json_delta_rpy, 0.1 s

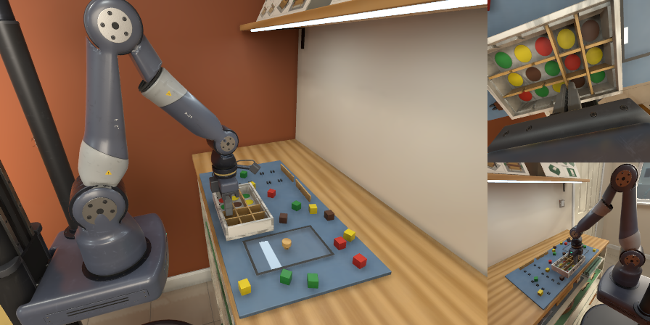R 367 61 46, 0 0 -100, 0 -100 0, 3. Base. Camera 250 -600 509, 23 88 -42, 96 -27 -5

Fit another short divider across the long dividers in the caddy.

{"arm": {"position": {"x": -0.1, "y": 0.0, "z": -0.3}, "rotation": {"roll": 0.2, "pitch": 0.0, "yaw": -0.2}, "grip": 0.00}}
